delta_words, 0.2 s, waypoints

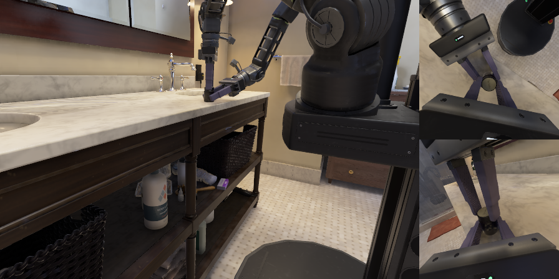R 1 90 962, -78 38 -50, -54 0 84, 40. L 1 49 960, 0 100 1, -12 1 -99, 38. Camera 531, 1 27 96, 100 -2 0

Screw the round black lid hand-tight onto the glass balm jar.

R right 0 ccw 1 close 10 L right 1 down 2 near 1 cw 10 close 38
